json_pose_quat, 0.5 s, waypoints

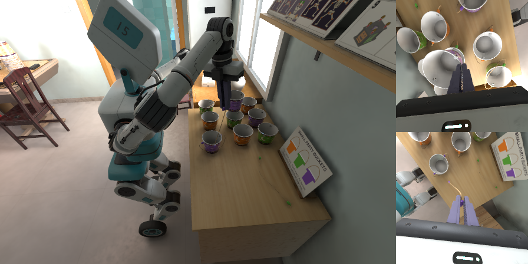R 444 -172 422, 13 -1 -99, 76 -64 10, 10. L 526 203 243, 15 -3 -99, -96 25 -15, 4. Base. Camera 316 -736 799, 2 75 -67, 100 -7 -4
{"right": {"position": [0.444, -0.172, 0.422], "rotation": [0.029, 0.903, 0.425, 0.056], "gripper": 0.010}, "left": {"position": [0.526, 0.203, 0.243], "rotation": [0.049, -0.611, 0.788, -0.057], "gripper": 0.004}, "base": [0.000, 0.000, 0.000]}

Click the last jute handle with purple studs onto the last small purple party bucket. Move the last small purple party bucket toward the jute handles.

{"right": {"position": [0.369, -0.096, 0.383], "rotation": [0.003, 0.800, 0.600, 0.004], "gripper": 0.000}, "left": {"position": [0.503, 0.042, 0.233], "rotation": [0.025, -0.332, 0.940, -0.070], "gripper": 0.000}}
